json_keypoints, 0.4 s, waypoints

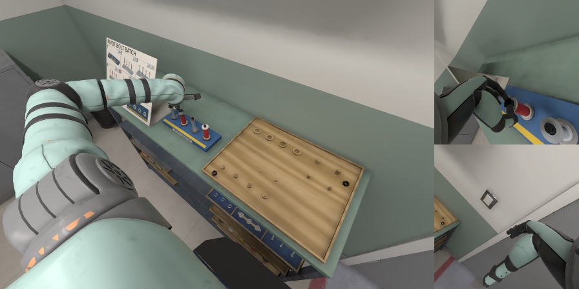R 406 -351 507, 0 0 -100, 100 0 0, 81, tips 13 -10 103, 18 89 104, 3 90 105. L 428 569 88, -1 0 -100, -48 -88 1, 5, tips 15 -26 90, 16 -51 91, 6 -36 58. Base. Head 40 47. Camera 99 51 581, 45 44 -77, 64 -76 -6
{"right": {"points": [406.1, -351.4, 627.1, 355.4, -351.2, 507.3, 456.0, -351.3, 507.0], "thumb": [12.6, -10.4, 103.3], "index": [17.8, 89.0, 104.3], "middle": [3.4, 89.6, 105.3]}, "left": {"points": [429.3, 569.4, 208.5, 421.9, 558.0, 88.6, 434.1, 580.0, 88.4], "thumb": [15.0, -26.0, 90.0], "index": [16.1, -51.1, 91.2], "middle": [5.7, -36.3, 57.6]}, "base": [0.0, 0.0, 0.000], "head": [0.701, 0.819]}

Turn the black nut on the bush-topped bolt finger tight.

{"right": {"points": [405.4, -350.5, 627.5, 354.7, -350.5, 507.7, 455.3, -350.5, 507.4]}, "left": {"points": [429.5, 569.1, 207.8, 419.0, 565.4, 87.9, 437.9, 571.9, 87.7], "thumb": [16.3, -40.7, 82.5], "index": [17.9, -36.2, 82.1], "middle": [5.7, -36.3, 54.4]}, "base": [0.1, -0.2, 0.000]}
